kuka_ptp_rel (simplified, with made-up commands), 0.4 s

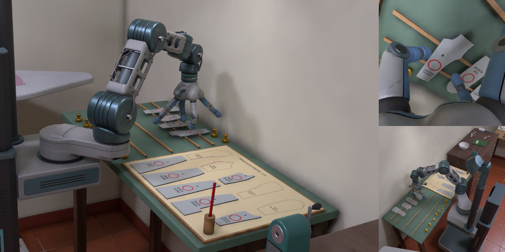R joints 47 -76 32 86 3 61 -54, 568 84 47, 3 -1 -100, 17 99 0, 59, tips 0 -39 158, 124 0 138, 0 39 157, -124 0 138. Torso joints 500. Base. Camera -473 -1566 770, 50 79 -35, 86 -51 7

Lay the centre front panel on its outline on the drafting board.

PTP_REL {A1 0.40, A2 -0.44, A3 1.46, A4 1.26, A5 -0.18, A6 -3.07, A7 0.35}
GRIP(59.4)
